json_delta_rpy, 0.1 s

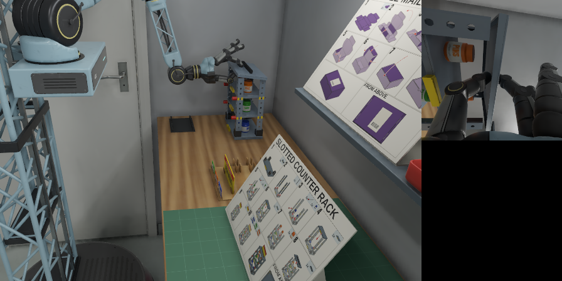R 713 421 1099, 100 3 8, -9 5 100, 0, tips 0 -12 175, 30 107 171, 0 8 177, -30 94 176. Base. Camera 349 -1068 1509, 15 88 -45, 99 -15 3

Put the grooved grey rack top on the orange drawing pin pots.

{"arm": {"position": {"x": -0.7, "y": 0.0, "z": -2.4}}}
